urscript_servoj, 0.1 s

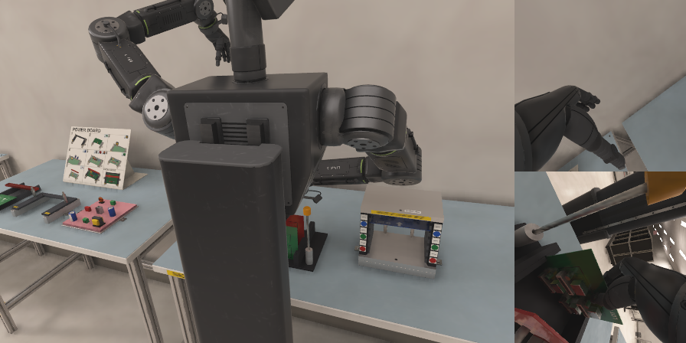R joints 52 19 -93 93 -80 64 55, 285 71 956, 1 50 -87, -100 3 1, 0, tips 12 34 105, 18 44 106, 3 44 106, -11 44 103, -24 43 92. L joints -33 126 54 93 101 -71 34, 544 301 1438, 0 0 -100, -100 0 0, 81, tips 13 10 103, 18 -89 104, 3 -89 105, -11 -90 102, -24 -88 86. Torso joints 921. Base. Camera -557 -259 1559, 84 36 -40, 36 -93 -9
servoj([0.9016, 0.3302, -1.6261, 1.6255, -1.4023, 1.1114, 0.9540]) # right
rq_move(255) # right
set_thumb([0.012, 0.034, 0.105]) # right
set_index([0.018, 0.044, 0.106]) # right
set_middle([0.003, 0.044, 0.106]) # right
set_ring([-0.011, 0.044, 0.103]) # right
set_little([-0.024, 0.043, 0.092]) # right
servoj([-0.5701, 2.2076, 0.9457, 1.6281, 1.7706, -1.2305, 0.5945]) # left
rq_move(0) # left
set_thumb([0.013, 0.010, 0.103]) # left
set_index([0.018, -0.089, 0.104]) # left
set_middle([0.003, -0.089, 0.105]) # left
set_ring([-0.011, -0.090, 0.102]) # left
set_little([-0.024, -0.088, 0.086]) # left
set_torso([0.921])
set_base([0.000, 0.000, 0.0000])

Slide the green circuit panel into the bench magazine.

servoj([0.9101, 0.3341, -1.6228, 1.6430, -1.3999, 1.1140, 0.9720]) # right
set_thumb([0.013, 0.047, 0.101]) # right
set_index([0.017, 0.040, 0.104]) # right
set_middle([0.004, 0.041, 0.104]) # right
set_ring([-0.011, 0.041, 0.102]) # right
set_little([-0.023, 0.042, 0.092]) # right
